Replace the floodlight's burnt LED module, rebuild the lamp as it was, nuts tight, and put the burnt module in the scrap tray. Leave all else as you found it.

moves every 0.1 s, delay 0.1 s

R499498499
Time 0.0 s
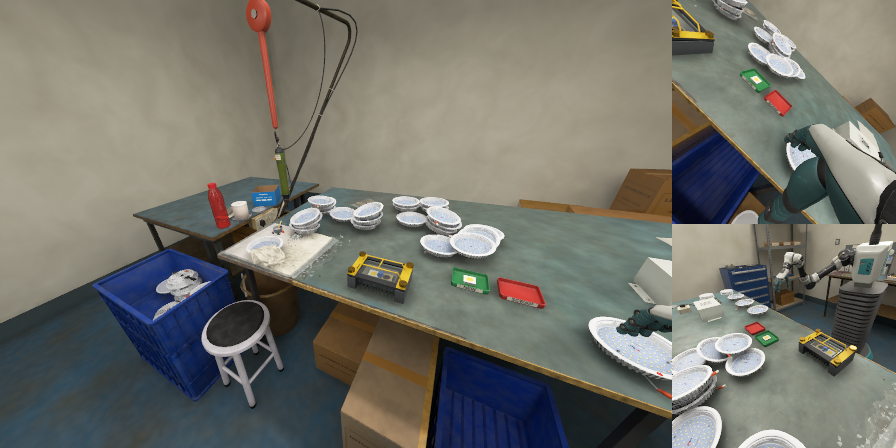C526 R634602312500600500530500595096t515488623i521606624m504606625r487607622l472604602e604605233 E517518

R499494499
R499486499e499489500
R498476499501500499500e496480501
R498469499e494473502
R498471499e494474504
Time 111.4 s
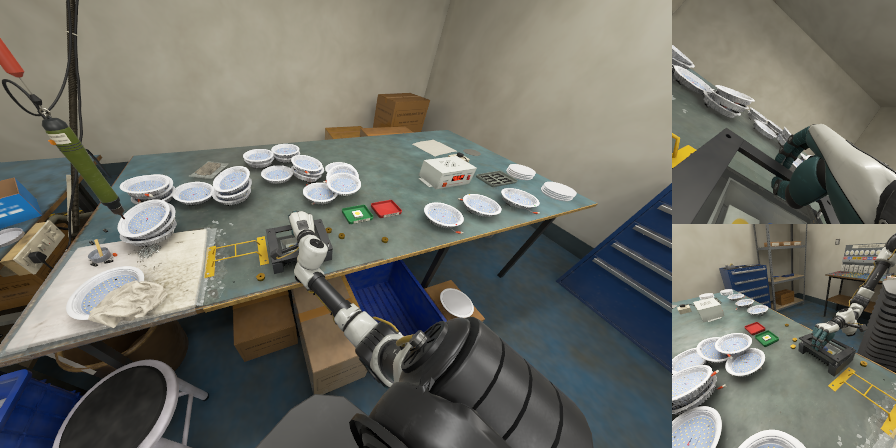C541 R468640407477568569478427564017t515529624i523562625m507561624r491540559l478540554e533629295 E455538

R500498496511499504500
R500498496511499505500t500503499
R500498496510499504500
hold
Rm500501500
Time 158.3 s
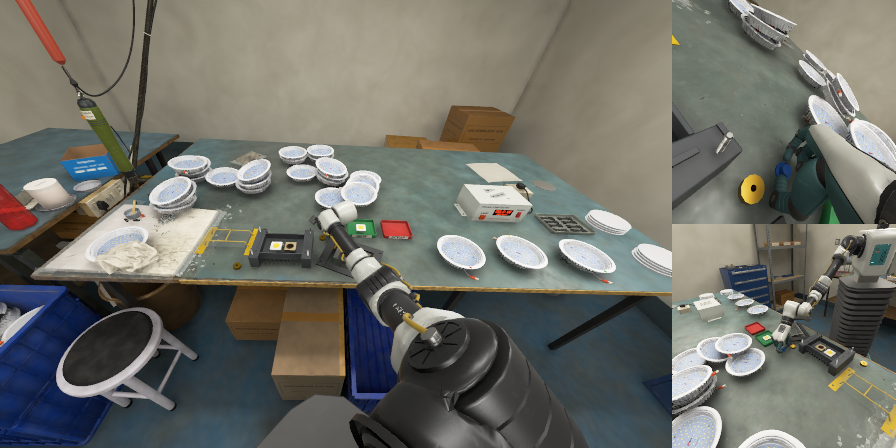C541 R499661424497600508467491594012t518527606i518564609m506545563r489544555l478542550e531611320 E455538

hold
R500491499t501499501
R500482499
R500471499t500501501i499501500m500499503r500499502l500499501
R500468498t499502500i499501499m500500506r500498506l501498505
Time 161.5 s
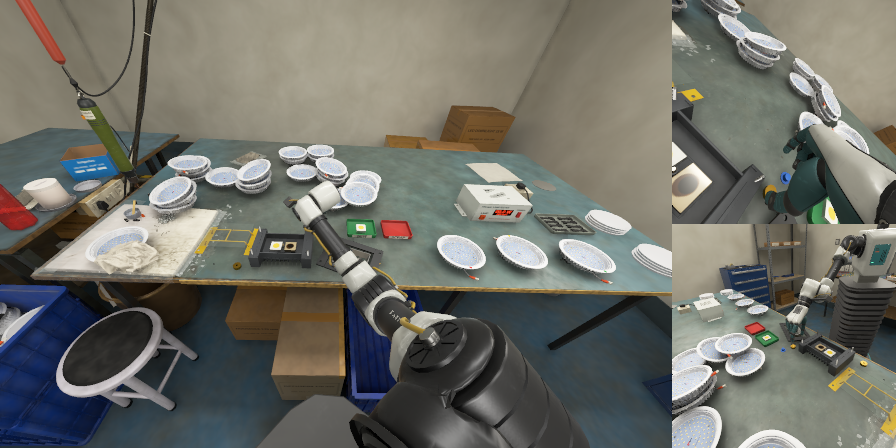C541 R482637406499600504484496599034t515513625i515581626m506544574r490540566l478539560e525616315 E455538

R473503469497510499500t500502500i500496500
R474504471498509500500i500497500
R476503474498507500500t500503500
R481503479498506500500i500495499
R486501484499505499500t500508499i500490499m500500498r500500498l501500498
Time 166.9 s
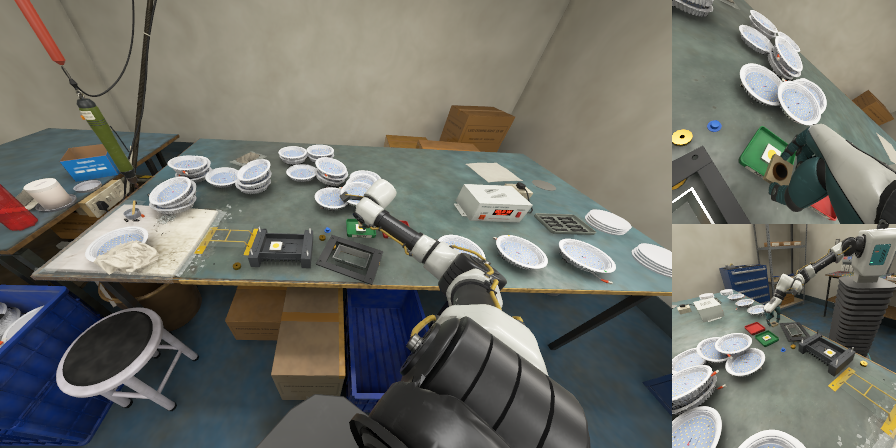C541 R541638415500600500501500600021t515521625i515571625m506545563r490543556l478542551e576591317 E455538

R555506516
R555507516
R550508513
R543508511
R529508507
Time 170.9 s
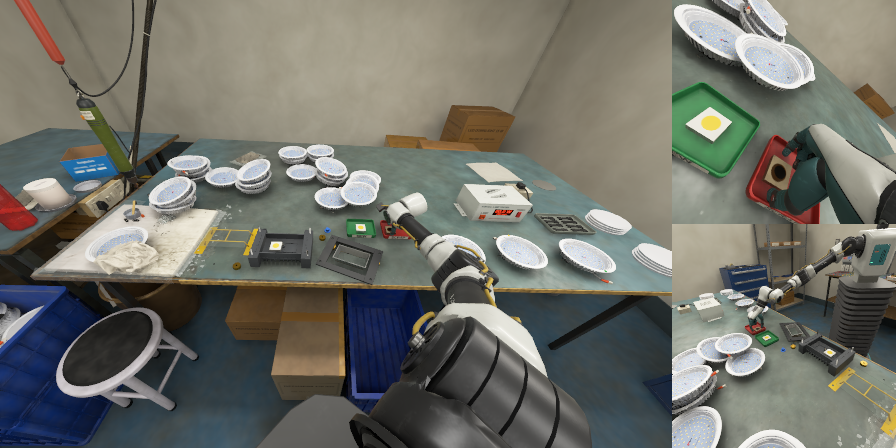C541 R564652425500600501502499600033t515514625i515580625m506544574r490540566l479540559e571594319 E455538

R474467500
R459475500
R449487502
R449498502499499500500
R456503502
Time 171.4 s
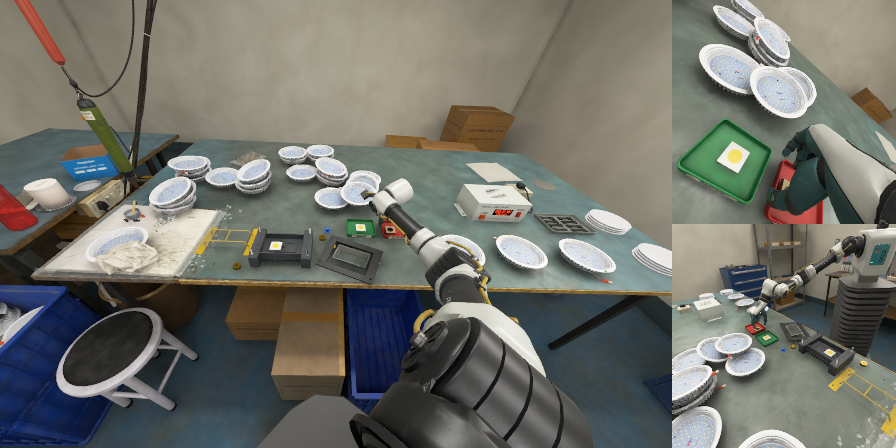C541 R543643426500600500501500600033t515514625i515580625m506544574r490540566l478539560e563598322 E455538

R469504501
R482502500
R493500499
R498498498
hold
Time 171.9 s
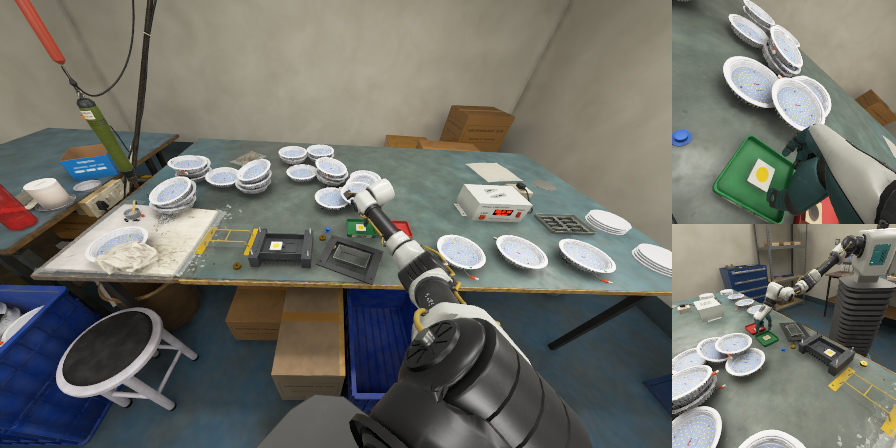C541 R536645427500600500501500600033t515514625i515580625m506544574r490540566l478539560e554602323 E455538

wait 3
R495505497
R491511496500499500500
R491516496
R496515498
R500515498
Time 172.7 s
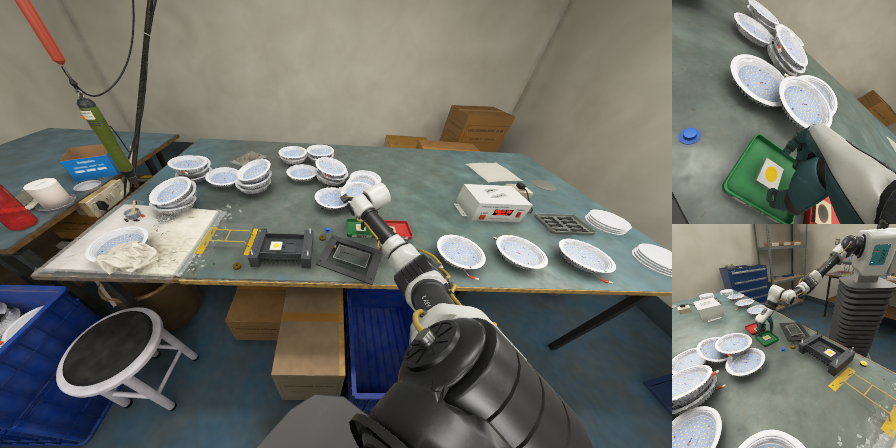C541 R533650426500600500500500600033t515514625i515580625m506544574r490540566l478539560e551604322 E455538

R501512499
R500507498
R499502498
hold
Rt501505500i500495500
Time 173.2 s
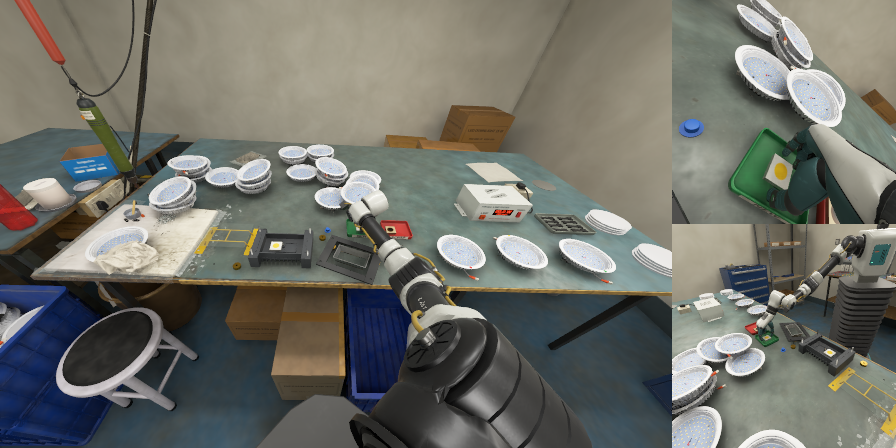C541 R533655426500600500500500600033t515514625i515580625m506544574r490540566l478539560e549605322 E455538

hold
Rt500505500i500495500
Rt500504500i500495500
Rt500504500i500495500
Rt500504500i500495500
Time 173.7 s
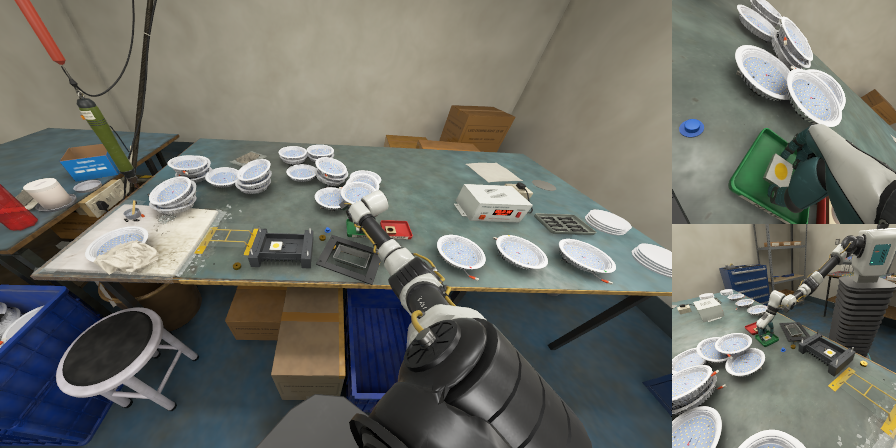C541 R533655426500600500500500600023t515520625i515573626m506544574r490540566l478539560e549605322 E455538

Rt500502499i500497499
Rt500508498i501492498m500500498r500500498l501500498
Rt501514497i502486497m500500497r500500497
Rt501516497i502485497m500500497l501501497
Rt501516497m500500497r500500497
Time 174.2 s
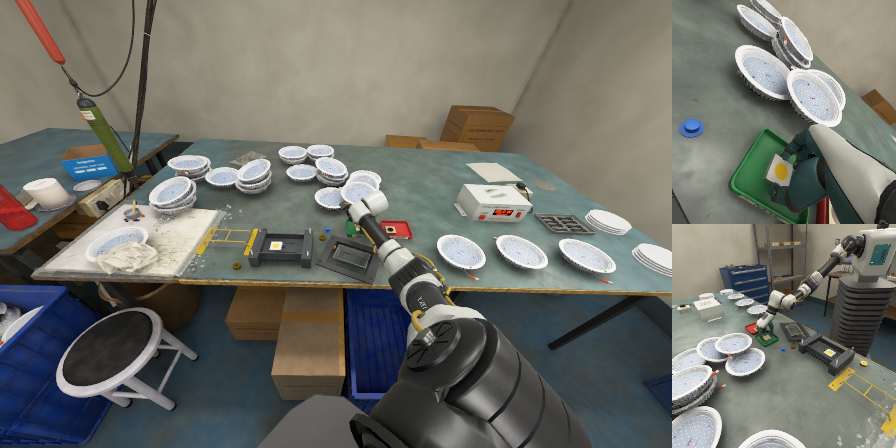C541 R533655426500600500500500600021t515521624i516571625m507544571r490540563l479539557e549605322 E455538

Rm500500497r500500497l501500497
Rm500500497l500500498
Rm500500497r500500497l500500498
Rm500500497l500500498
hold
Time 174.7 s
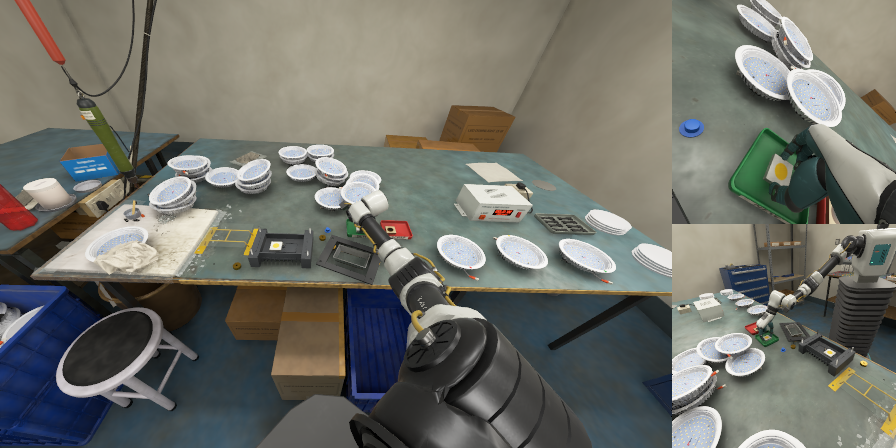C541 R533655426500600500500500600021t515521624i516571625m507544567r490540559l479540554e549605322 E455538

R500490498i501485496m500500497r500501498l500501498
R499478498
R492466494
R480460488t502516497m500501498r500501499l500501499
R467461482499500500500
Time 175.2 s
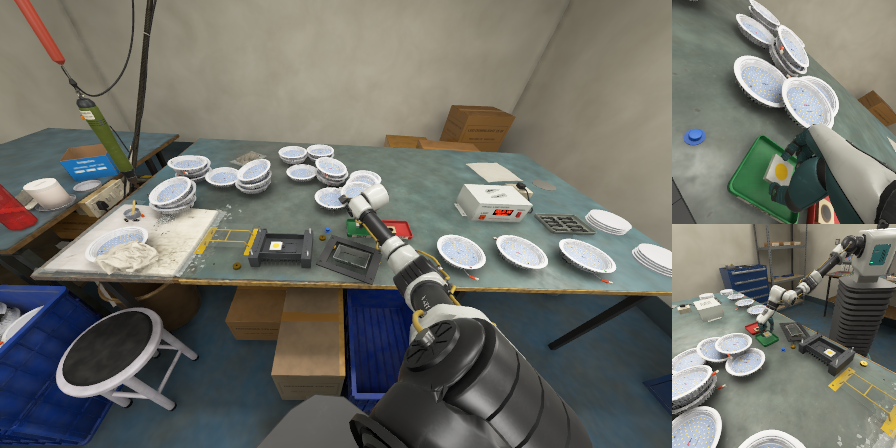C541 R530644424500600500500500600021t515521624i515571625m507544563r490541557l478541552e552604322 E455538

R457468477498500499500
R452478475497500498500r499501499
R450484474498500497500
R450488474498500498500
R449490473498500498500
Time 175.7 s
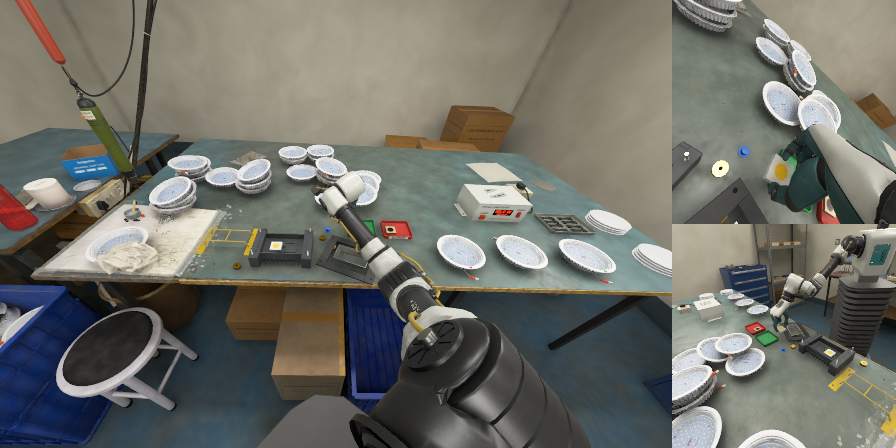C541 R504633411503600497500503600022t516521624i515571625m507545562r490542556l478541551e539610320 E455538

R449491473497500498500
R449491473497499498500
R449494473498499498500
R449498473498500497500
R450506474497500497500
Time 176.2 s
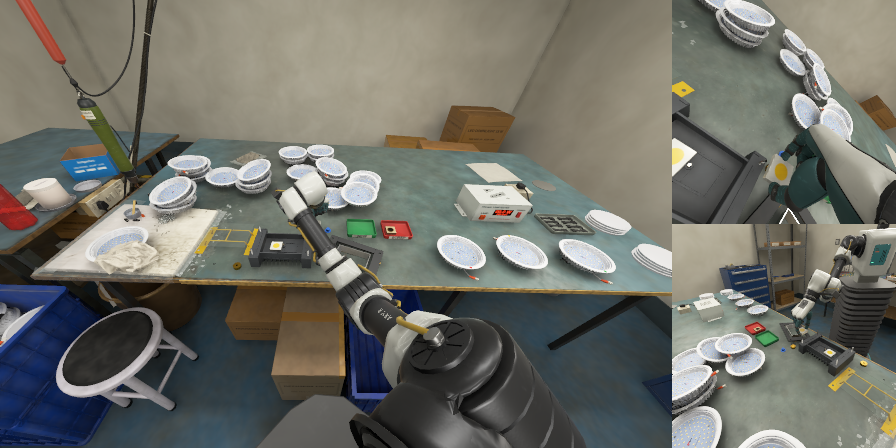C541 R478631398508599493500507600022t516521624i515571625m507545562r490542556l478541551e514614315 E455538

R454515476
R464524480
R478529487
R490526493t500516497r500501499
R497518497
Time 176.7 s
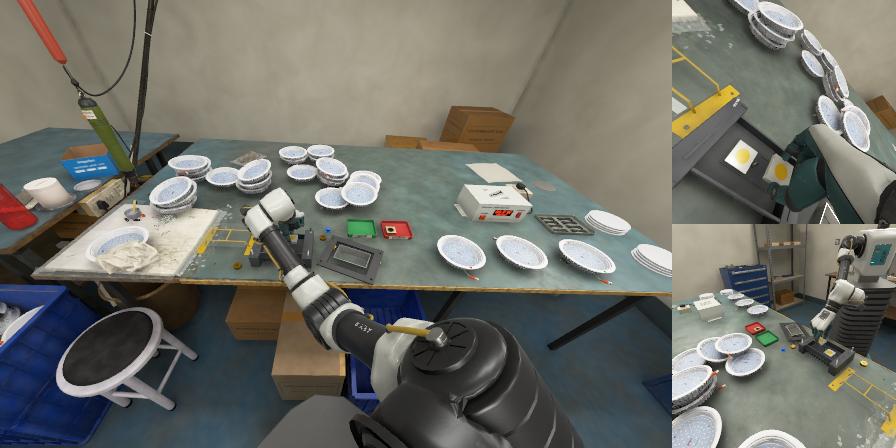C541 R466644392509599491500509600022t515521624i515571625m507545562r490543556l478541551e502617307 E455538

R499507498
hold
hold
hold
hold
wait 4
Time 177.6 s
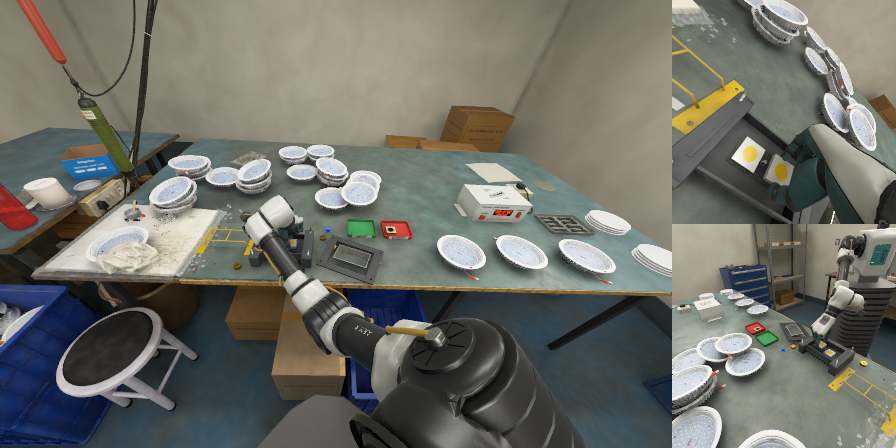C541 R465645392509599491500509600022t515521624i515571625m507545562r490543556l478541551e502618306 E455538

hold
R500498500
hold
hold
R500498499
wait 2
R500501498501500499500
R499504498
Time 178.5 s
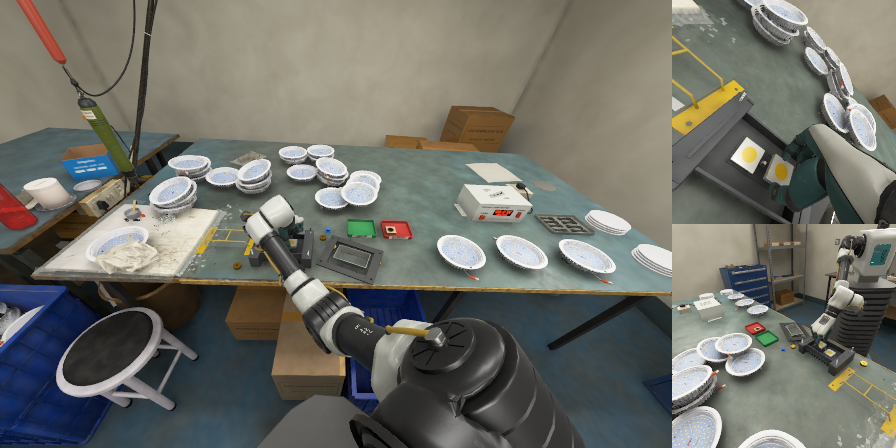C541 R465646392509599492500508600022t515521624i515571625m507545562r490543556l478541551e502617306 E455538

R499506498501500499500
R499504499
R500503498
R500502499
hold
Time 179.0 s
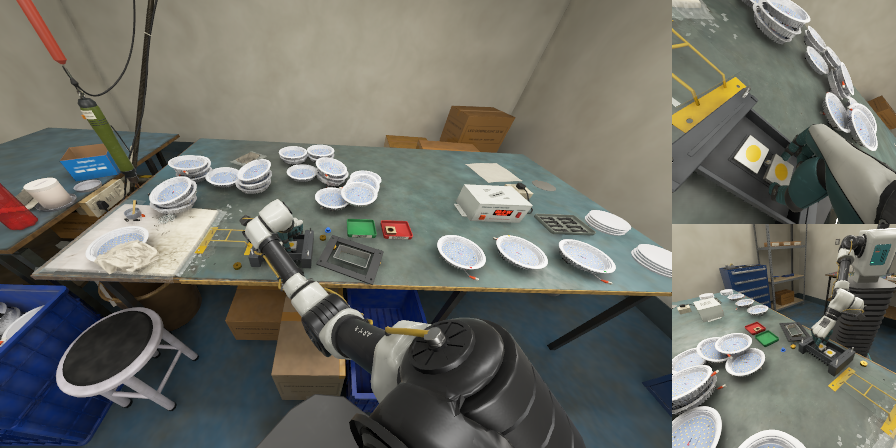C541 R465649392510599492500508600022t515521624i515571625m507545562r490543556l478541551e502618305 E455538

R499499500
R498498501
R498498501
R499499500503500502500
R500500499505500505500
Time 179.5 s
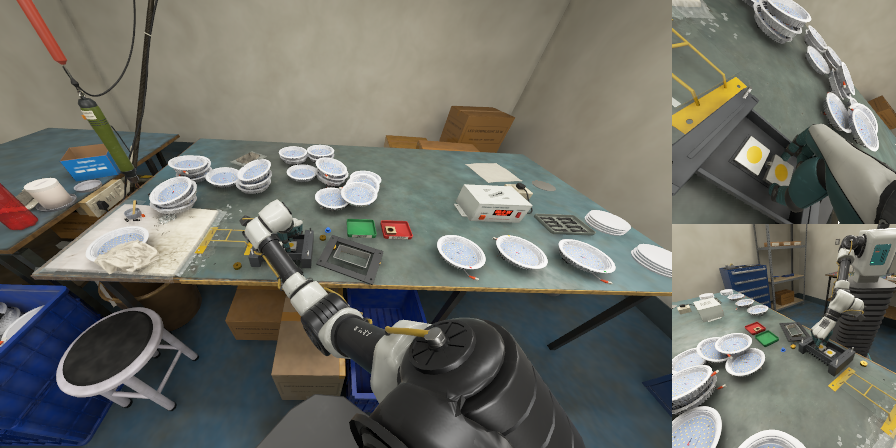C541 R465649393509599493500507600022t514520625i515570625m507545562r490543556l478541551e501618305 E455538

R502501498507500506500
R502501497506500506500
R501500498504500504500
hold
hold
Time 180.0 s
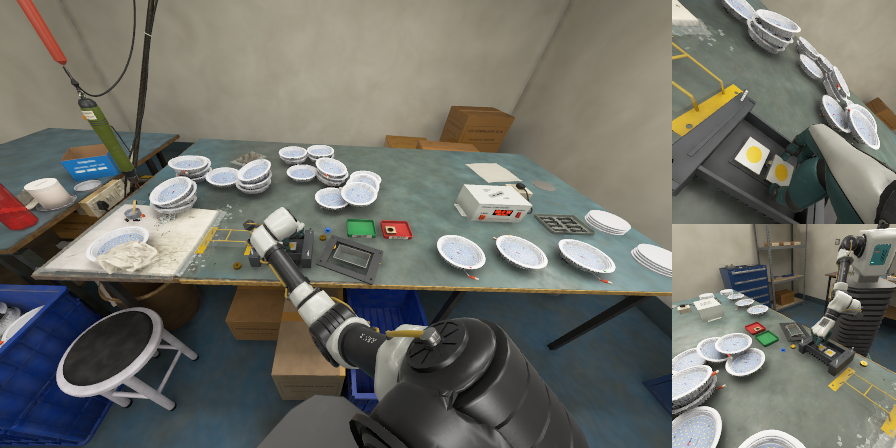C541 R465650392502600501500499600022t514520625i515570625m507545562r490543556l478541551e506622302 E455538

R500499499
R500498499t501513497i502490498
Rt500504499i500497499
Rt500499500i500501500
Rt500497500i500503500
Rt500496500i500504500
hold
Rm500500501r500500501l500500501
Ri500501500m500499505r500498504
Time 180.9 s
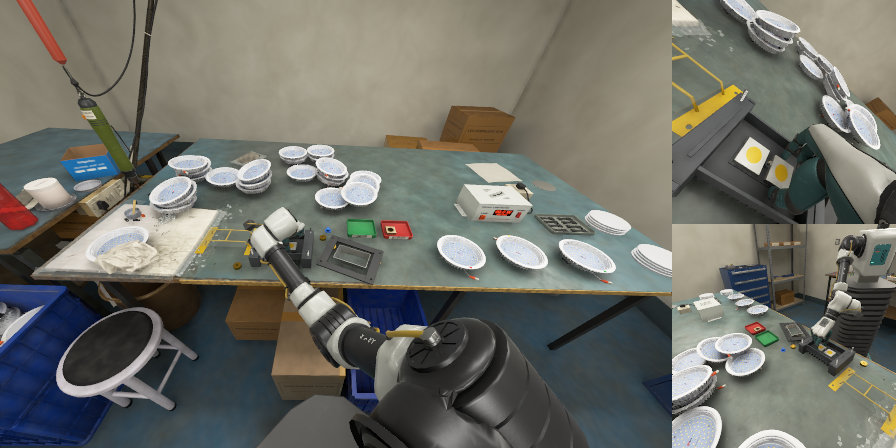C541 R465650392502600501500499600029t514515624i515574625m507545562r490543556l478541551e506622301 E455538

hold
Rl500500501
Rl500500501
Rt500501500i500501501l500500501
Rl500500501
Ri500501500
R500491498
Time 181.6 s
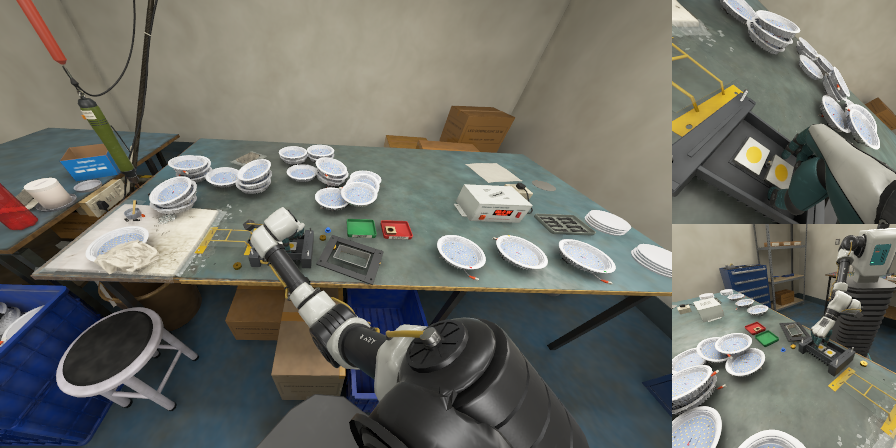C541 R465650392502600501500499600029t514516624i515575625m507544567r490541560l477541554e506622301 E455538

R500479497l501499501
R501469494m500500502r500500502l501500501
R502467489500500501500t501501500m500500505r500500503l501498503
R502473488499500501500m500500505r500501503l501499504
R501482491m500500504r500500503l500499502
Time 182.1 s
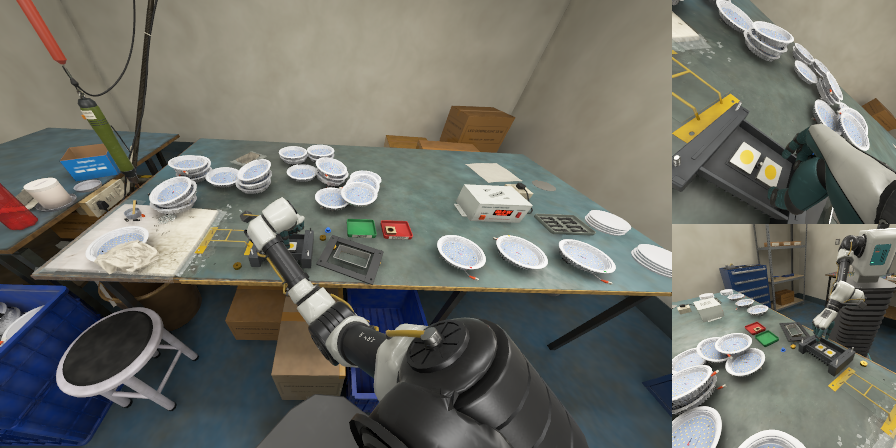C541 R465638389500600501500499600028t515516624i515576625m507544571r490541562l478540557e505621302 E455538

R500491495i500501500m500500503l500500502
Rr500500502
Rr500500502
R501498499l501500501
Rr500499501
hold
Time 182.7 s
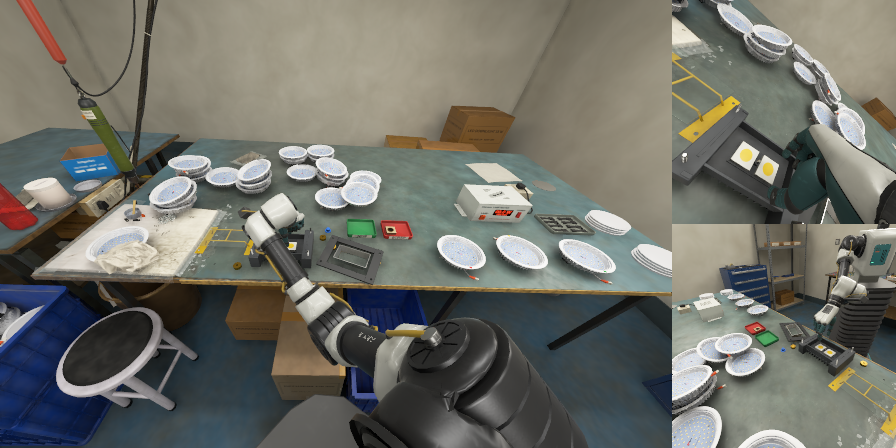C541 R465636388500600500500500600028t515517624i515577625m507544574r490541566l479540559e505621302 E455538

hold
Rt500499500i500501501
Rt500493501i500509502
Rt500483501i500519501
Rt500476499i500524498
Rt500478498i501519497
hold
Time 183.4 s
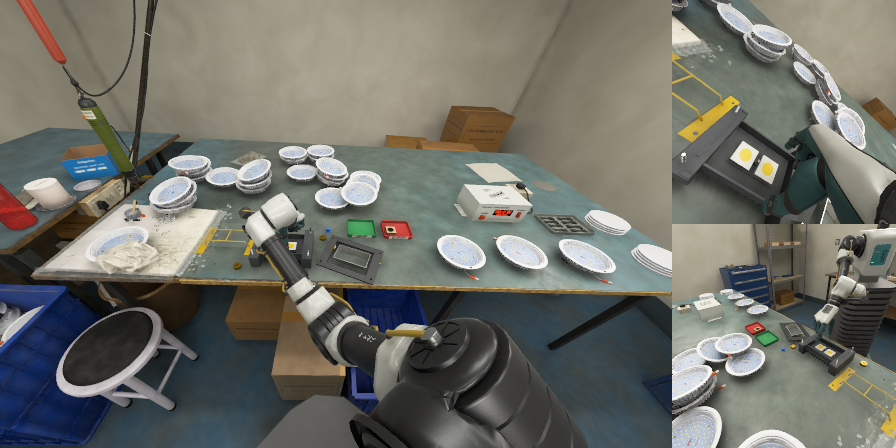C541 R466636388501600500500500600064t515494624i515602625m507544574r490540566l479540559e505621302 E455538

hold
hold
hold
R504497503t501515501i500489501
R508496507500498500500t501516500
R514495513500496501500t500514498i500487500
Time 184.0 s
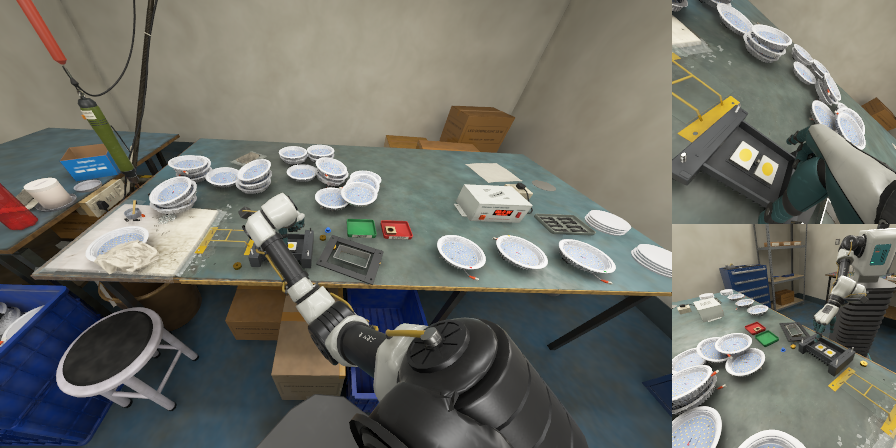C541 R467636389501600500500500600060t515496624i515599625m507544574r490540566l479540559e507621304 E455538

R518495517500495501500t500510492i500487489
R521495520500495500500t500512485i500486484
R522495521500494500500t501510485i501489484
R522494522500494500500t501511490i501490492
R523494522501494500500t501515496i501490498
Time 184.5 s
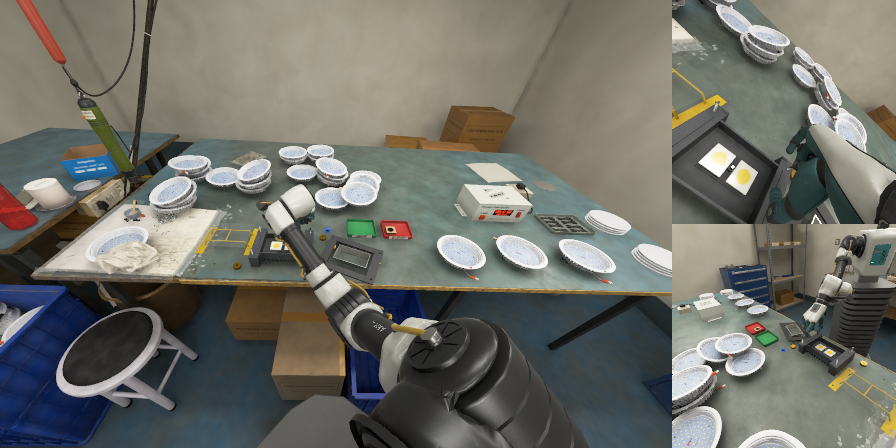C541 R476634399500600500491500600030t516515609i516578609m507544574r490540566l479540559e518617312 E455538

R523494523501493500500i501488500
R523496522500493500500t500501499i500499499
R523496522500492501500i501496500
R523498522501492501500t500499500i500498499
R523499522501491500500t500498500i501493499m500500499r500500499l500500499
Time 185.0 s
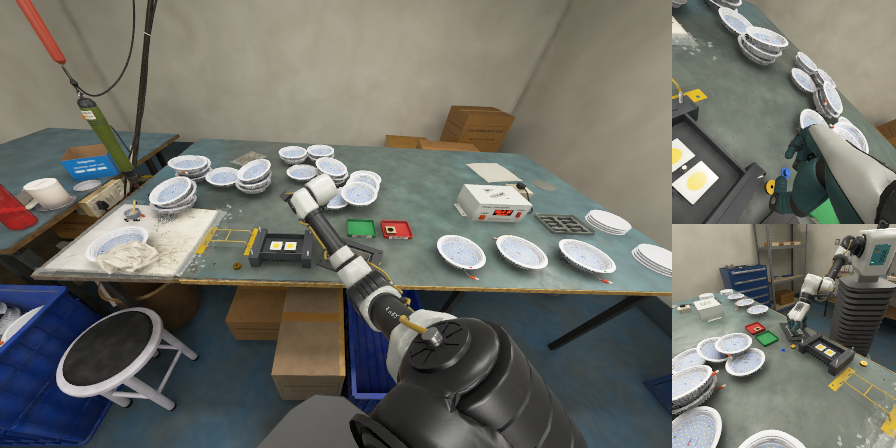C541 R488633411500600500478500598017t517524606i517568608m507544574r490540566l479540559e529611320 E455538

R521502521500490500500t500502500i500498500m499500500r500501500l500499500
R521506520500493500500r500501500
R520511519501496500500t500505499i500498499m500500499r500500499
R517515516t501504500i500501500m500500501r500499500
R513518512t500502499i500498499m501500500
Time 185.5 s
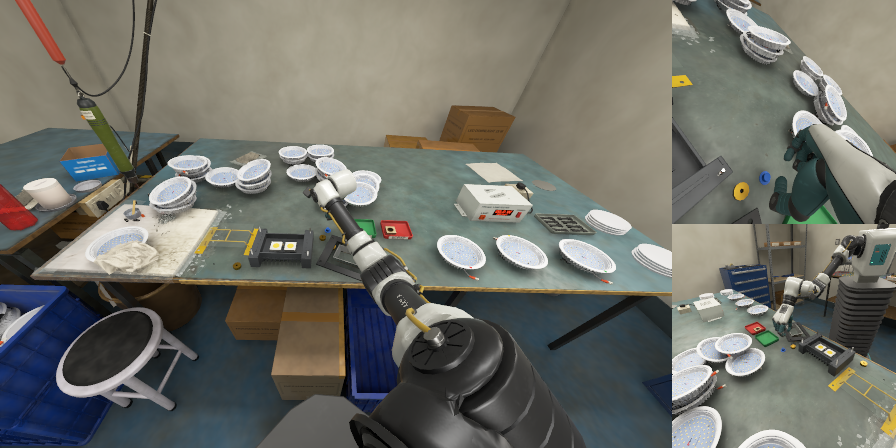C541 R499638422500600500466500594010t517528606i518563607m506544573r490540565l479539559e533605325 E455538

R508519507t501501501i500501501m500500501r500500501
R504517503t500502499i500497499m500500499r500500499
R502513500t500501501i500501501m499500500r500501500
R501508499500500500500
R500504499m500500501r500500501
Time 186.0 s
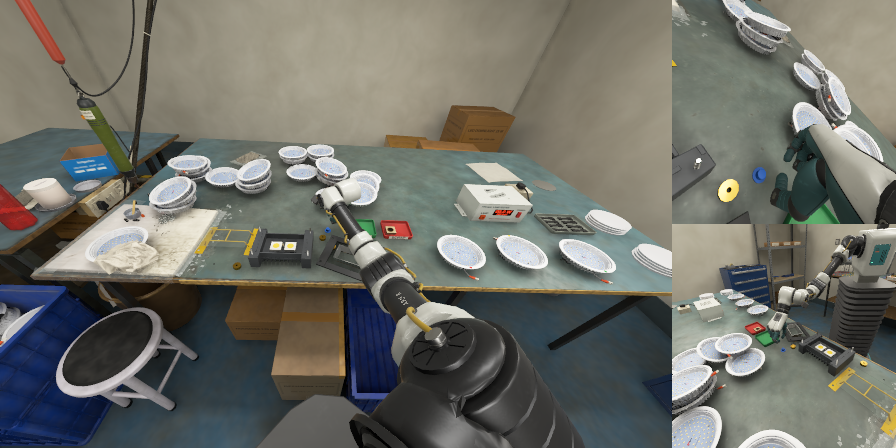C541 R502646425500600500467500594008t517530606i518563607m506543574r490540566l479539559e532605325 E455538

R499501499
hold
hold
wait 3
R497506496
R494514494
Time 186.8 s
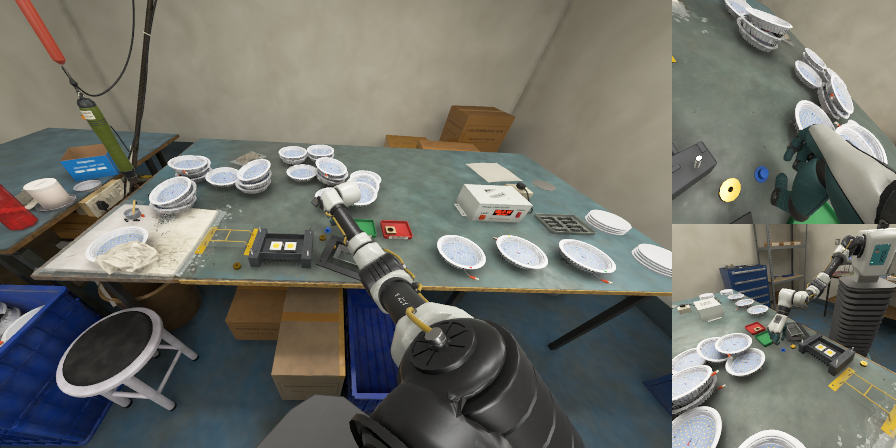C541 R501648425500600500466500594009t517530607i518564608m506543574r490540566l479539559e532606325 E455538

R494518493
R496513496
R498512497
R499511498
R500511498
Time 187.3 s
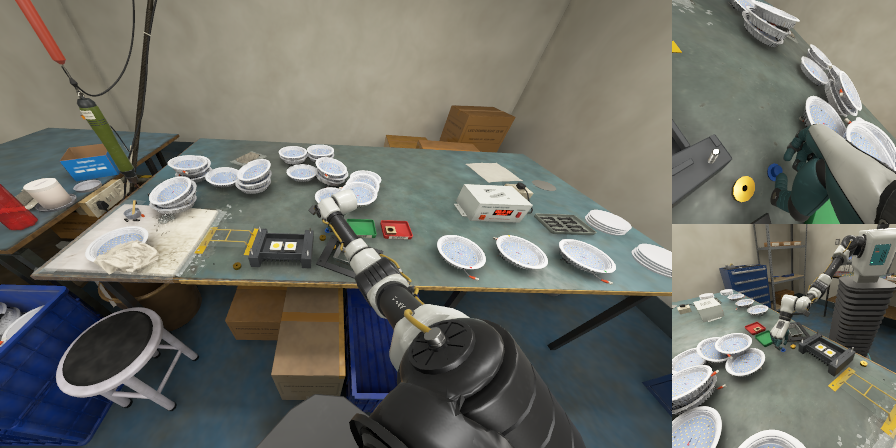C541 R499657423500600500466500594009t517530607i518564608m506543574r490540566l479539559e529608323 E455538

R500510498
R500506498
hold
hold
Rt500505500i500495500
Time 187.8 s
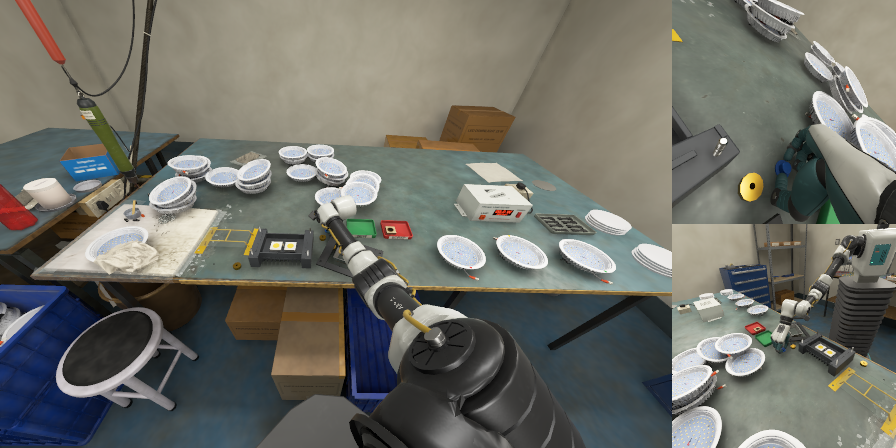C541 R499660423500600500466500594009t517530607i518564608m506543574r490540566l479539559e528608323 E455538

hold
Ri500495500
Rt500499499i500499499
Rt501501498i501496498m500500499r500500499
Rt501505496i501493496m500500497r500500497l501501498
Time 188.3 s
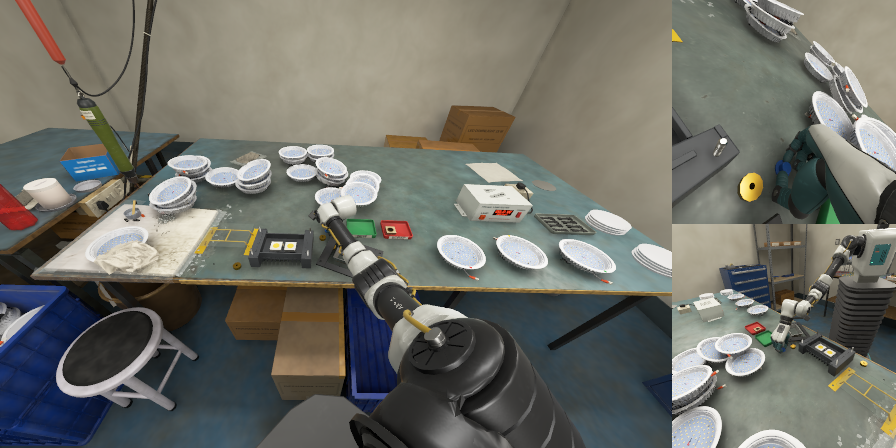C541 R499660423500600500466500594004t518532606i518560608m506543574r490540566l479539559e528608323 E455538

Rt501508496i502491496
Rm500500497r500500497l501501497
Rm500500497r500500497
Rt500505499i500495498m500500497r500500497l500500498
Rt500504499i500496498m500500497r500500497l500500498
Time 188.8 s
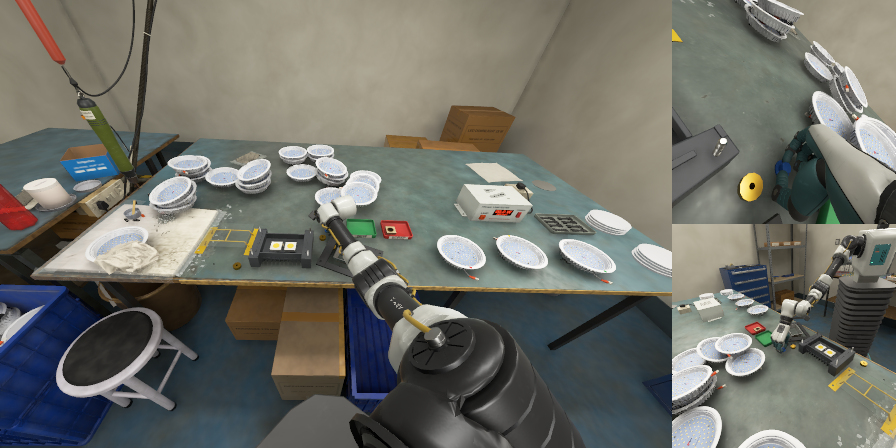C541 R499660423500600500466500594003t518533606i519559608m506543569r490540562l479540556e528608323 E455538

Rm500500497r500500497l500500498
R499490498m500500497l500501498
R498476497m500500497r500501498l500501498
R492463492
R482455484
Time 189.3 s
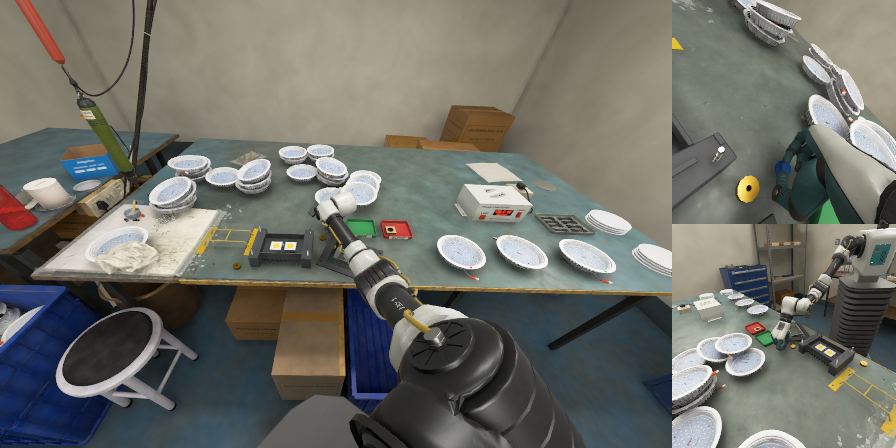C541 R498653422500600500467500594003t518533606i518560608m506544565r490541558l479541552e530608322 E455538

R472457477500496500500t500504498i501495497m500501499r499501499l500501499
R467464473500488500500t500505498i501494497r499501498
R463474469500483500500t500506497i501493496m500501499l500501499
R459478466500482500500t501507497m500501499r500501499
R457483465499482500500t501508496i502492495
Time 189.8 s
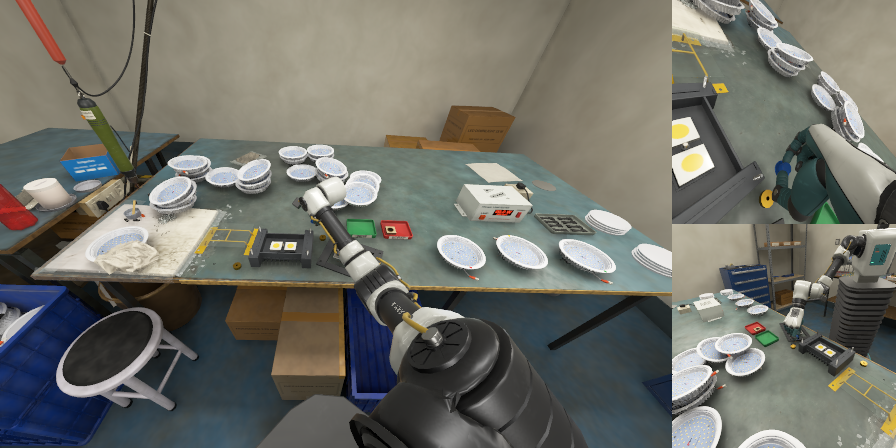C541 R481637409500600501449499586004t518533606i518560608m506545563r490542556l478542551e528612320 E455538

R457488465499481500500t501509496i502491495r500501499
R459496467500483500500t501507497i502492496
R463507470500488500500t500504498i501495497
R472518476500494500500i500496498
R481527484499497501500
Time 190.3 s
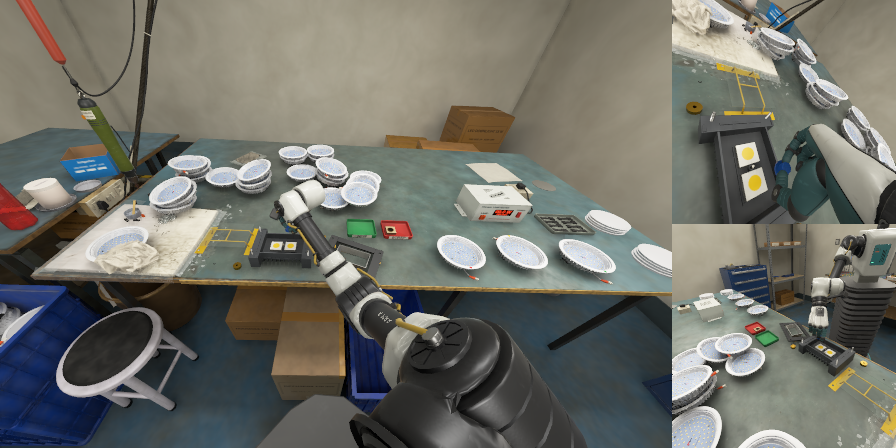C541 R461639393501600501430500571004t518533606i518560608m506545563r490543556l478542551e518617313 E455538

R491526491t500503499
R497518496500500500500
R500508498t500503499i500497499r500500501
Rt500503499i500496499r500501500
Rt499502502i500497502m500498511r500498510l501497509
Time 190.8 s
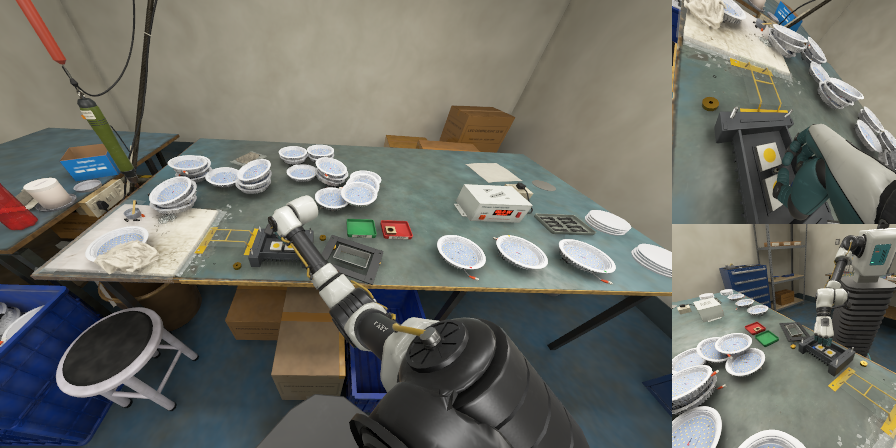C541 R460647392500600500429500571000t518538604i519554606m506545563r490543557l478542551e516619310 E455538

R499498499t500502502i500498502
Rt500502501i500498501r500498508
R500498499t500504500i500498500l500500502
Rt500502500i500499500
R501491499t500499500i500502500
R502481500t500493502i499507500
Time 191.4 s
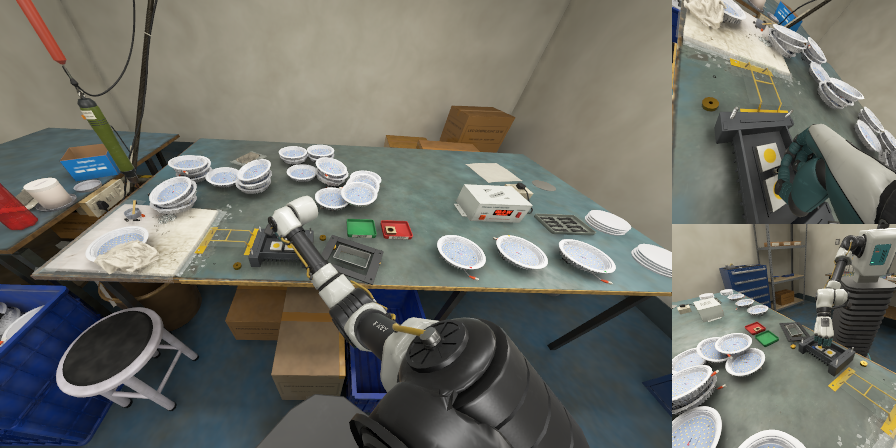C541 R460646392500600500429500571000t517540607i519553608m506543574r490540566l479539560e516619310 E455538

R504478503500498500500t500489500i499512499
R506483505500495500500t500489501i499511500
R509490508500491500500i499507500
R513493511500487500500t500497499
R517495514500484500500
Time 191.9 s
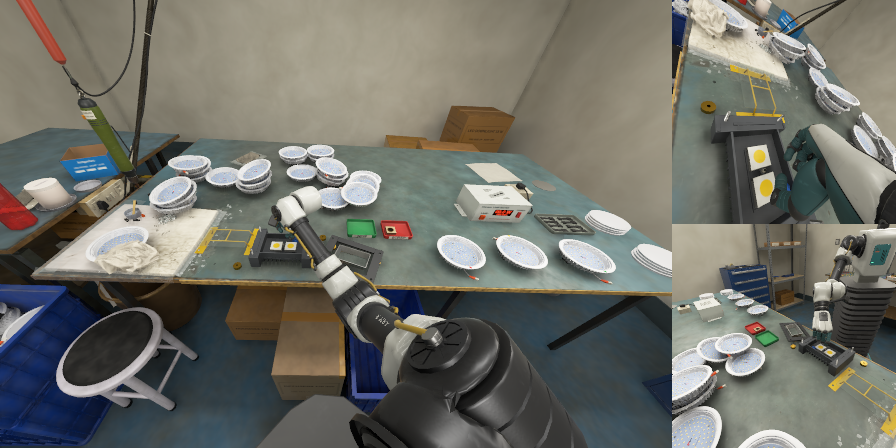C541 R462639395500600500423500564011t517528608i518566608m506543574r490540566l479539560e520615316 E455538

R519496516500483500500
R517496514500485500500
R513496510500489500500
R507496505500493500500
R503497501
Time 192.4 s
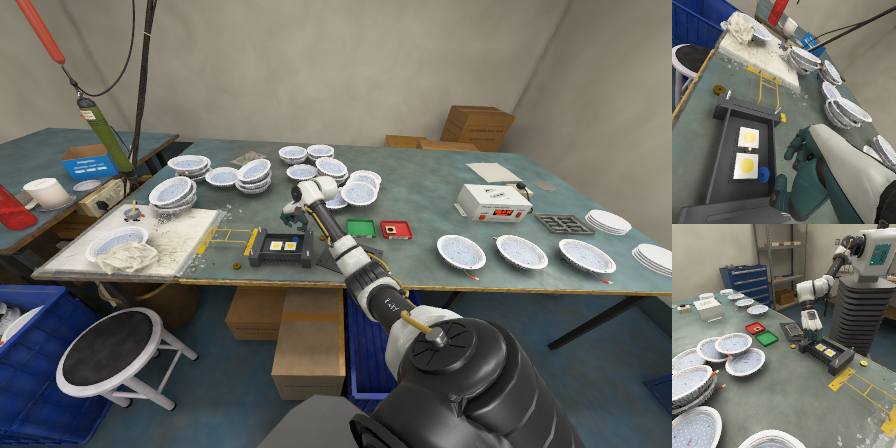C541 R470638402500600500410500543012t518528606i517566608m506543574r490540566l479539560e524608323 E455538

hold
R500498499
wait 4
Rt500496506i498506507
Rt500484515i497519516
Rt501471517i498532515
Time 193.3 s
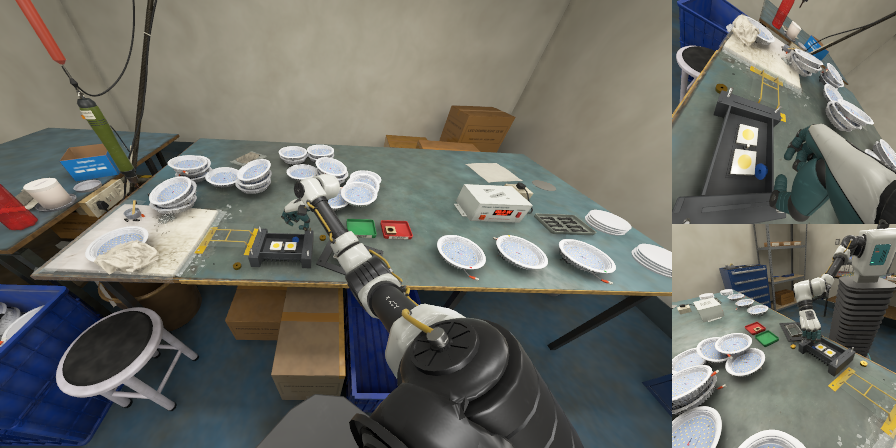C541 R470638402500600500410500543021t518523613i515574617m506543574r490540566l479539560e524607323 E455538

Rt498467510i500531507
Rt499475502
Rt498488499i501508499
Rt498495499
hold
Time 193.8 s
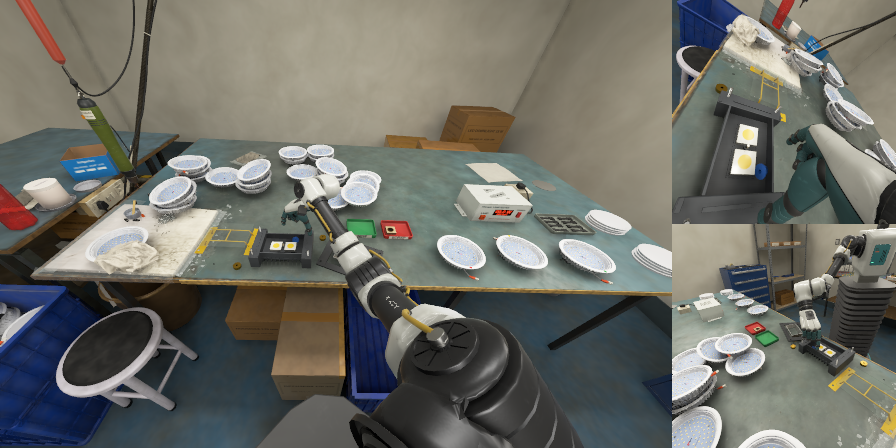C541 R470638402500600500410500543071t516489623i515606624m506543574r490540566l479539560e524607323 E455538

hold
hold
R500498498501497499500t500514502i499493502
R499498497501494498500t500517502i499489502
R497498497502490497500t501515501i500489501
R496499496502487496500t500511500i500489500
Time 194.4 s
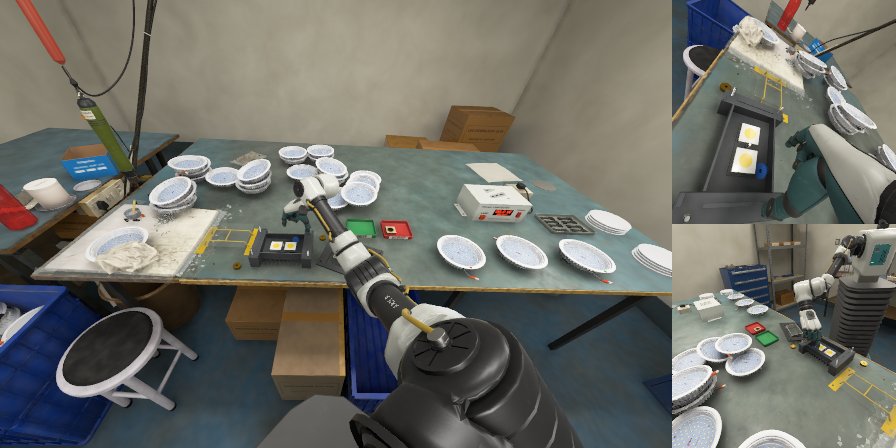C541 R470638402503600501407502536051t515503625i515595626m506543574r490540566l479539560e523607324 E455538

R496499496502486496500t500511500i500490500
R496499495502486496500t500513500i500489500
R496499496502486495500t500512500i500489500
R496499496503485495500t500509500i500490500
R497498496503485495500t500502500
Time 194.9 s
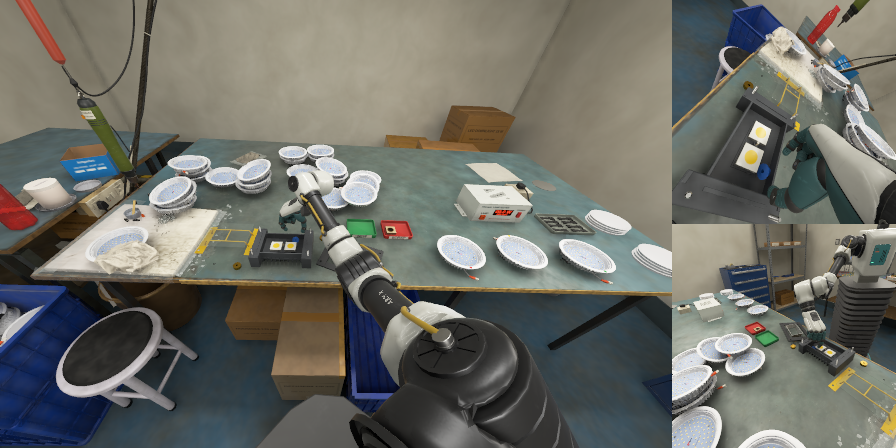C541 R468639401510599507401509511026t515520625i515579626m506543574r490540566l479539560e517603326 E455538

R498499496502486496500t500502500i500494500
R498498496502488496500t500501499
R498500497502490497500t501508498i501491498m500500499r500500498l500500498
R498502497501493498500t500503499i500495499m500501500r500500499l500500499
R498505497t500499500i500501500m500500501r500500501l501500500
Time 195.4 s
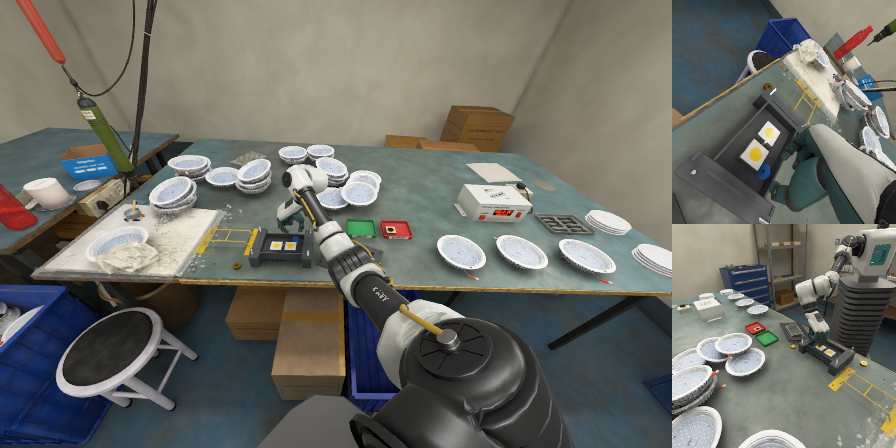C541 R467640400514598512401515492016t516525623i516569624m506543573r490540565l478539559e512601326 E455538

R499505497i499503501m500500501r500500501l500500501
R500504498t500497501r500500501
hold
hold
hold
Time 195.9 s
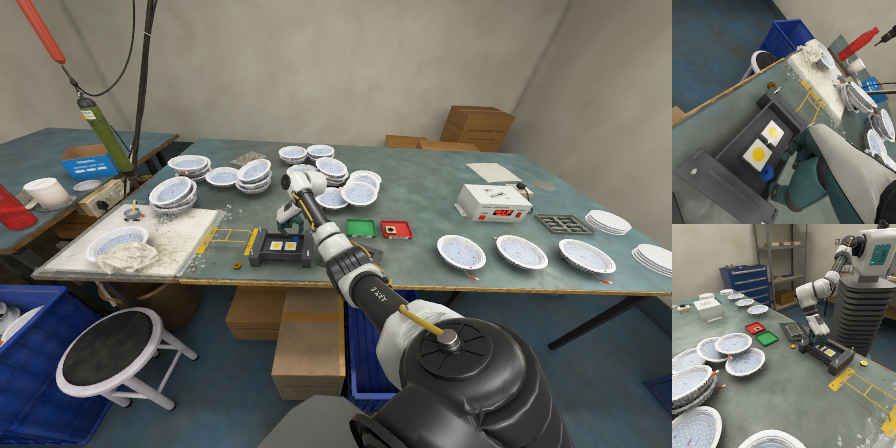C541 R467642400514598512401515492021t515521624i515572625m506543574r490540566l478539560e512601326 E455538

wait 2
R500499498
R500502498500500499500
R500504497
R500504498
R500504498
R500504499
